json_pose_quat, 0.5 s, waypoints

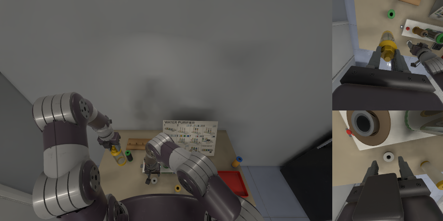R 346 90 89, 0 0 -100, 0 -100 0, 59. L 391 295 350, -1 -1 -100, 1 -100 1, 37. Base. Camera 24 3 1015, 71 0 -70, 1 -100 0
{"right": {"position": [0.346, 0.090, 0.089], "rotation": [0.000, -1.000, 0.000, -0.001], "gripper": 0.059}, "left": {"position": [0.391, 0.295, 0.350], "rotation": [0.004, 1.000, 0.004, -0.003], "gripper": 0.037}, "base": [0.000, 0.000, 0.000]}

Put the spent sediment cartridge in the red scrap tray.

{"right": {"position": [0.430, 0.091, 0.188], "rotation": [-0.002, -1.000, 0.001, 0.001]}, "left": {"gripper": 0.027}}
